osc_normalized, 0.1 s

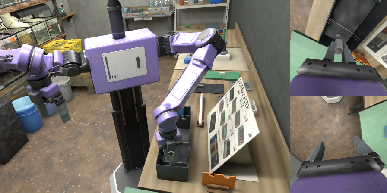R 400 -310 379, 0 0 -100, 64 76 0, 94. L 494 79 121, 2 6 -100, 13 99 6, 26. Base. Camera 1058 -119 791, -83 17 -53, 26 96 -10

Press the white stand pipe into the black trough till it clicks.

[0.000, 0.000, 0.000, 0.000, 0.000, 0.000, -1.00, -0.007, -0.004, -0.066, 0.041, -0.019, 0.000, 0.67, 0.000, 0.000, 0.000]
